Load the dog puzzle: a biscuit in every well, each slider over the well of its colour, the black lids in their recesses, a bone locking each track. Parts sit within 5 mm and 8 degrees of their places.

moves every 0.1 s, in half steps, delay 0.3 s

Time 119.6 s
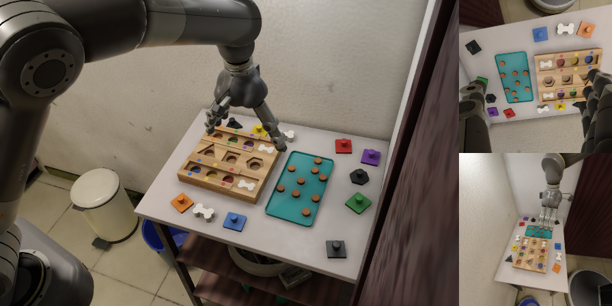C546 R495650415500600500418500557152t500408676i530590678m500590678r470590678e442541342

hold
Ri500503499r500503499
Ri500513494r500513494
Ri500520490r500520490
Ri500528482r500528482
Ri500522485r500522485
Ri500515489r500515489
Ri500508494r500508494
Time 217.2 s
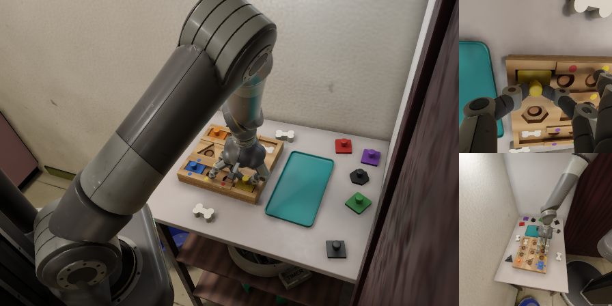C546 R489708428494599512410489543015t500479675i530597676m500518677r470594676e495558363

hold
hold
R491502505
R480502509
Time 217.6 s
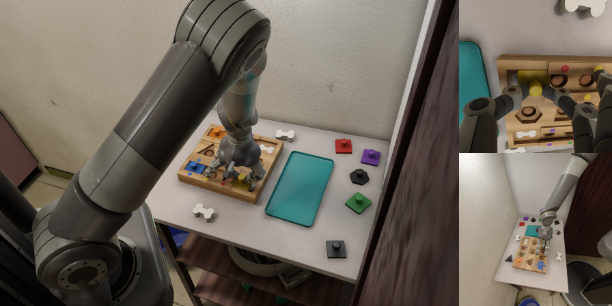C546 R487708429494599512410489543015t500479675i530597676m500518677r470594676e494558365

R464502517
R447502524
R435502531
R430502534
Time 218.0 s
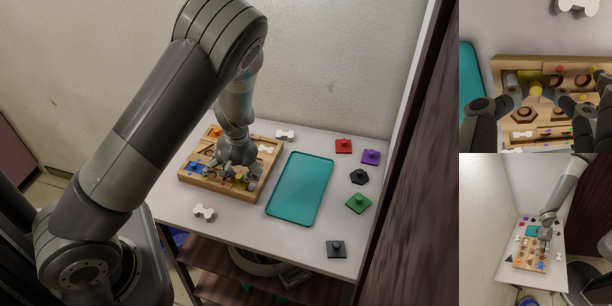C546 R482708431494599512410489543015t500479675i530597676m500518677r470594676e492557368

R437502530501500502500
R449502523
R466502516
R478502510
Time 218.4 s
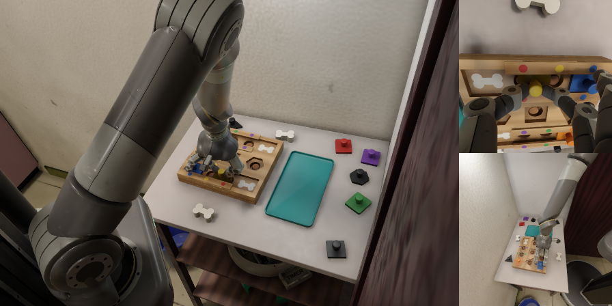C546 R467708438493599512411489543015t500479675i530597676m500518677r470594676e485557377

R489502504
hold
hold
Rt500510497m500486495
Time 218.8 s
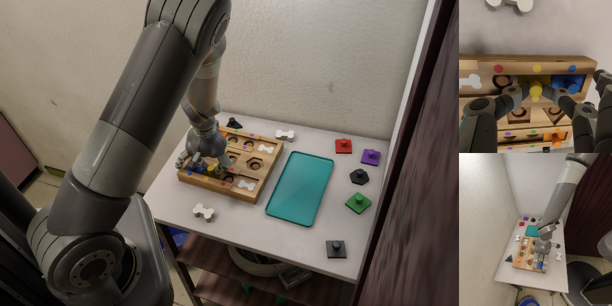C546 R463708440493599512411489543015t500479675i530597676m500518677r470594676e482556380

R500504500t500503499m500495499
R500502500t500499500m500501500
R500498500t500498500m500502500
R500484500t500497500m500503500
R505468497500502500500t500496500m500504500
R528452489502508499500t500494500i500513492m500506500r500514493
R554446482501514497500i500517490r500517491
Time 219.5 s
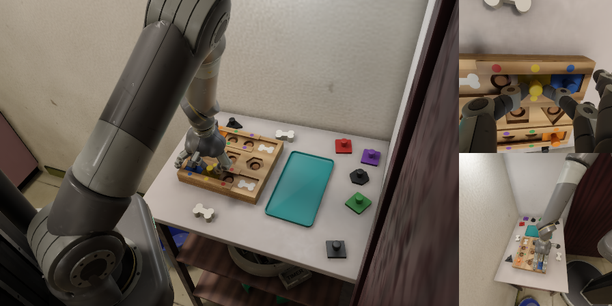C546 R463706441493599512411488543020t500477675i530597676m500521677r470594676e482556379

R578458476501518497500i500516490r500521488
R593480470501522497500t500498501i500516489m500502501r500518488e522488449
R599494469500526496500i500512491r500514490e521496459
R599498469500526496500r500508493
